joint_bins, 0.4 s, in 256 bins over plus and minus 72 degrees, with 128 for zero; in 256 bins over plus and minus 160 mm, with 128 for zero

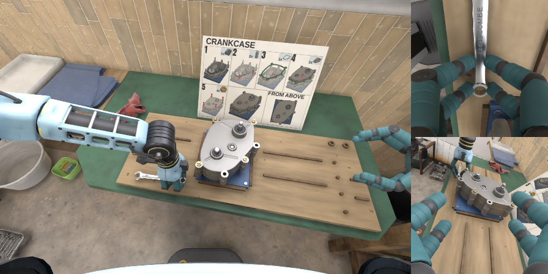R joints 42 117 -75 113 2 71 127, 318 -333 253, 26 93 -27, 93 -16 34, 70, tips 18 -43 129, 19 43 130, -19 43 129, -19 -43 130. L joints 91 35 -119 118 -103 62 77, 355 90 39, -1 -4 -100, 99 -15 0, 6, tips 18 12 131, 19 -10 130, -19 -13 131, -19 15 131. Torso joints 785. Base. Head 0 55. Camera 125 -2 605, 57 0 -82, 0 -100 0

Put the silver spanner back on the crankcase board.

128 128 128 128 128 128 128 159 128 128 128 128 128 128 128 128 128 128 128 128 127 128 128 127 127 128 128 23 128 150 138 128 96 150 128 95 148 128 164 152 128 128 128 128 128 128
